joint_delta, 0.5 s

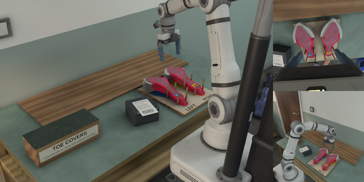R joints 19 18 99 -4 72 163, 499 -168 193, -17 -1 -99, -1 -100 1, 110. Torso joints 429. Base. Camera -419 921 833, 63 -59 -51, -68 -73 1

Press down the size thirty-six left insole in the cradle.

done
